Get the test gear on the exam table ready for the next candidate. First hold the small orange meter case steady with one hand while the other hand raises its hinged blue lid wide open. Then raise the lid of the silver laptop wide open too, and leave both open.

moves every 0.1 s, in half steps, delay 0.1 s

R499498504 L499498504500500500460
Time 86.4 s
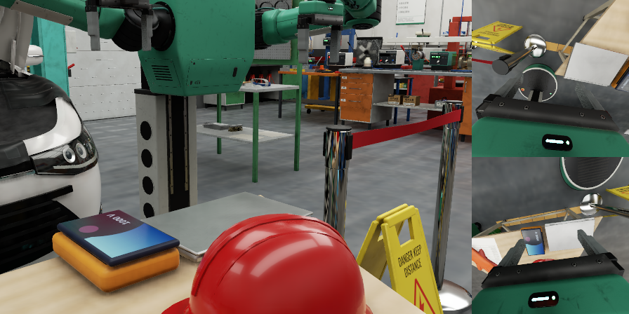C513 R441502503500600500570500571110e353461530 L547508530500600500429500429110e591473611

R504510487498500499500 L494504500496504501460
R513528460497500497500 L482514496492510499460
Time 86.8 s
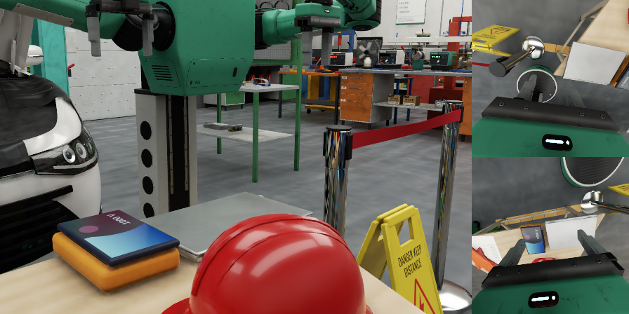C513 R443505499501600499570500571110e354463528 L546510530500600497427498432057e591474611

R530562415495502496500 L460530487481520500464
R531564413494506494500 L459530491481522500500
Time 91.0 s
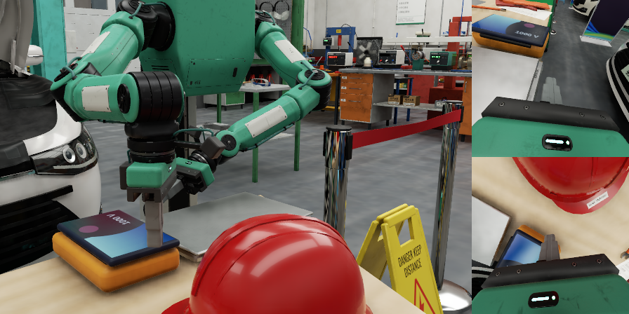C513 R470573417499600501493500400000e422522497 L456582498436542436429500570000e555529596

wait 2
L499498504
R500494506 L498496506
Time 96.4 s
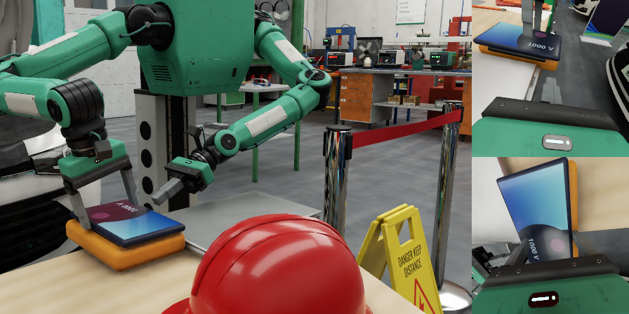C513 R442577461518597517428525435091e368523520 L456582499436542436429500570000e555529596

R532498532
R525498527
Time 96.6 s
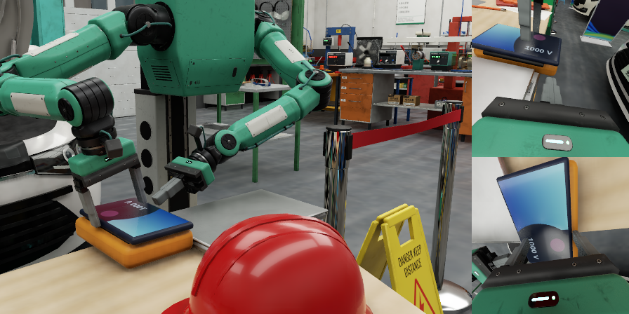C513 R446577465518597517428525435091e369524520 L456582499436542436429500570000e555529596

R518498521 L501498503
R510496514
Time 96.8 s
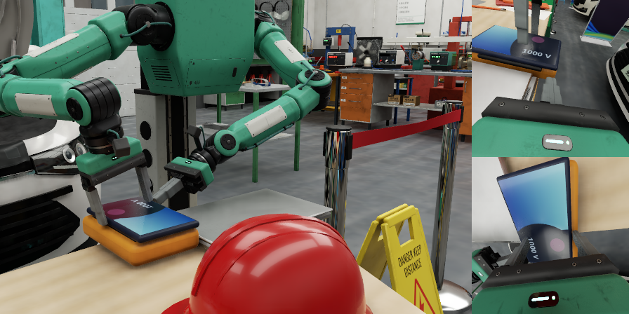C513 R449577467518597517428525435091e369524520 L456582499436542436429500570000e555529596

hold
R504498506
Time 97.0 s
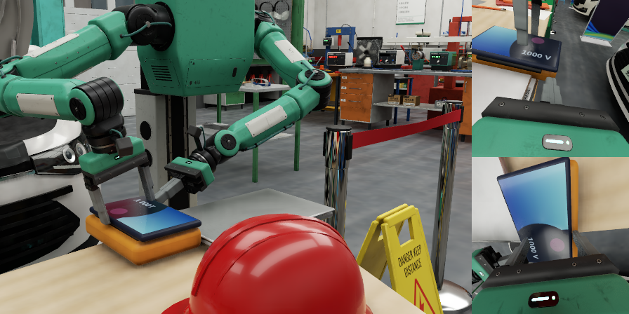C513 R449577467518597517428525435091e369524520 L456582499436542436429500570000e555529596

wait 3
Le496486492
L499498502500502500500
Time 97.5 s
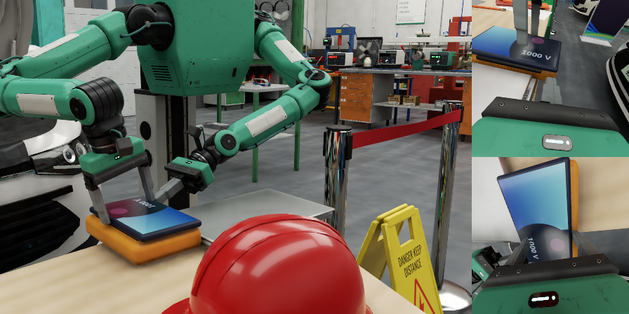C513 R449577467518597517428525435091e369524520 L456582499436542436429500570000e555529596

L501506496500508500500
L504516489500512500500
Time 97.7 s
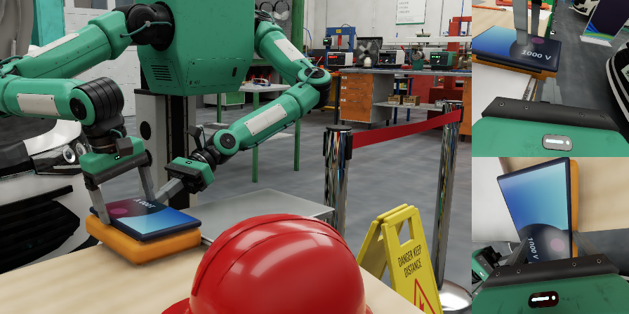C513 R449577467518597517428525435091e370524520 L456582499436542436429500571000e555527595

L503516484
L496512488500504500500
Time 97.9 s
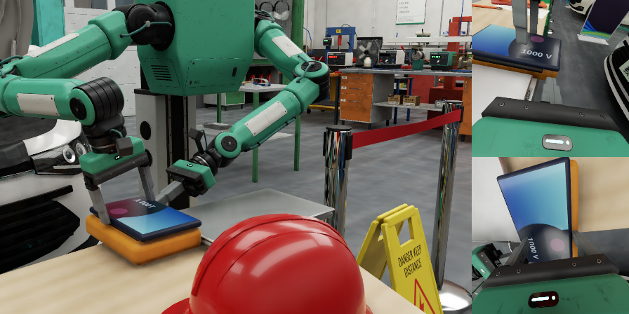C513 R449577467518597517428525435091e370524520 L456584497433542439432500574000e553522592

L491508495
R506496508 L492502497
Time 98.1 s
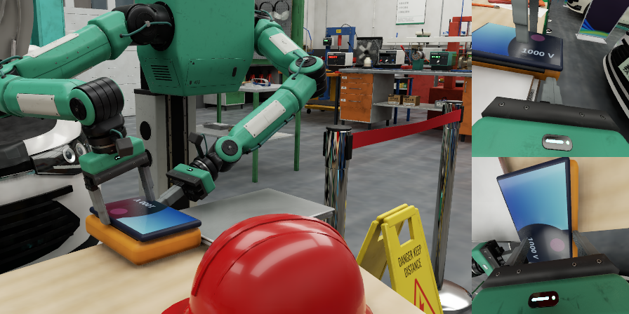C513 R449577467518597517428525435091e370524520 L456585496432542440433500575000e550520590

hold
hold
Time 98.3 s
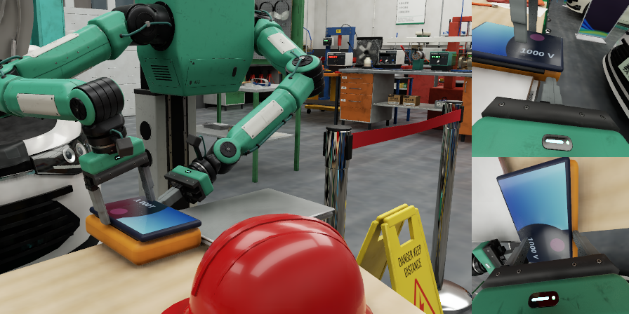C513 R449577468518597517428525435091e370524520 L455586495432542440434500575000e548520589

hold
R508492509501504496500
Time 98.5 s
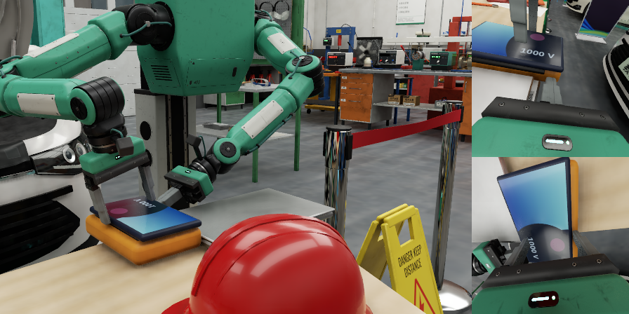C513 R449577468518597517428524435091e369524520 L455586495432542440434500575000e548520589

R510484509501508496500
R510472509507504492500e504508501
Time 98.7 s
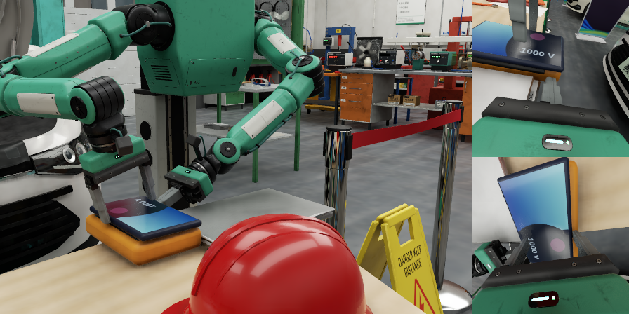C513 R450577468518597516427524436091e369524520 L455586495432543440434500575000e548520589

R508464509513502485500 L497496501
R508464509516500482500
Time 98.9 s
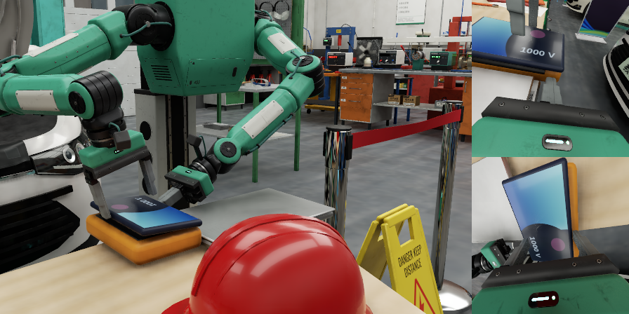C513 R450573468521596518427528438091e369524520 L455586495432543440434500575000e549520589

R508466509516500482500
R506478508511500487500
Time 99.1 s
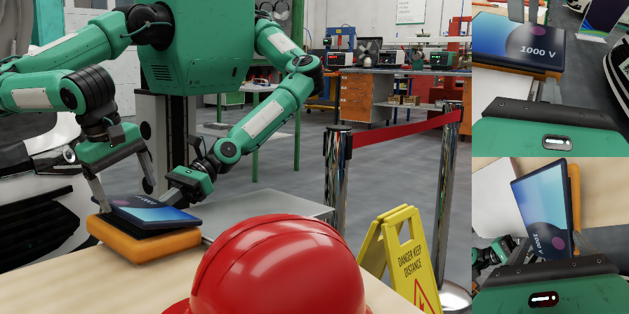C513 R450570468526594523428535440091e369524520 L455586495432543440434500575000e548519589

R506490508
Le494508500
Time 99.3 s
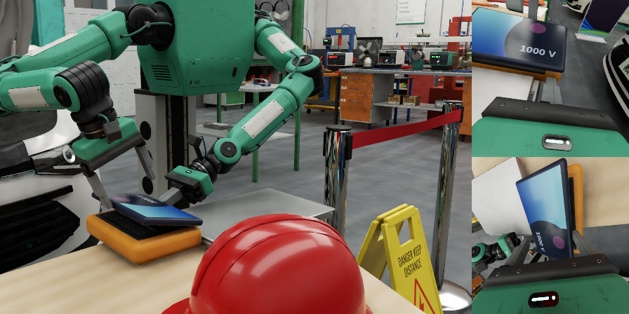C513 R450568468529592525429539441091e369524520 L455586495432543440434500575000e548519589

hold
hold
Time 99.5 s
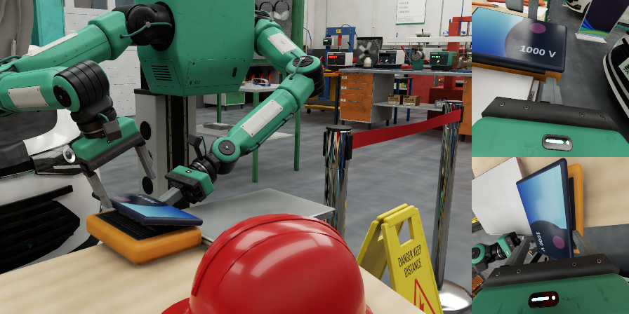C513 R450568468529592525429539441091e369524520 L455586495432543440434500575000e549520589

R499498504504500493500
R491496495511500485500
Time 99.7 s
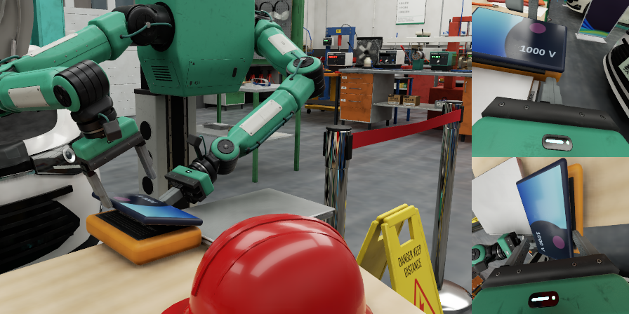C513 R450568468530592525429539441091e369524520 L455586495432543440434500575000e549520589

R486500491516500482500 L494498500
R489510494516500482500
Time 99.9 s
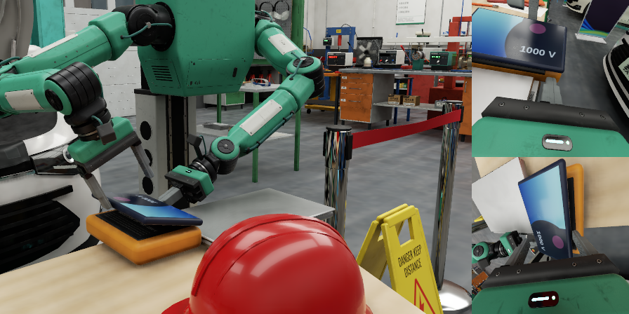C513 R449567467535589529432546443090e369525521 L455586495432542440434500575000e549520589

R497516501511500487500
R507516511
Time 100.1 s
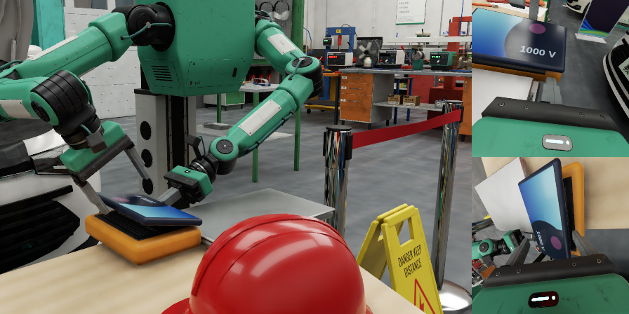C513 R448569466540585534435553445090e369527522 L455586494432542440434500575000e548520589

R514506515
R514492515
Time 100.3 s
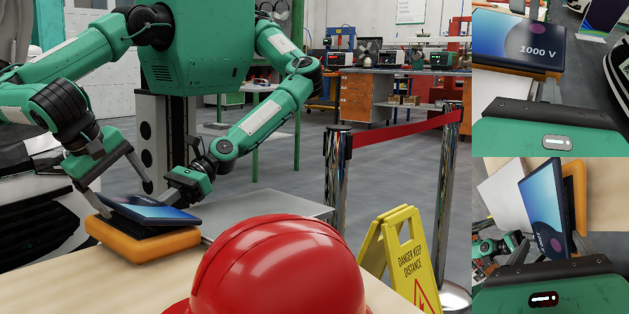C513 R450571468542584535436554446090e370529522 L455586494432542440434500575000e548520589

R513472513
R515452518
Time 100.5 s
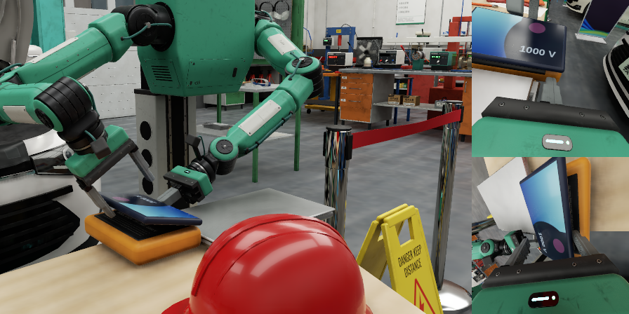C513 R451570468541584535436554446091e370529522 L455586494432542440434500575000e548520589

R523438525e503490492
R534434532497500503500e506486487
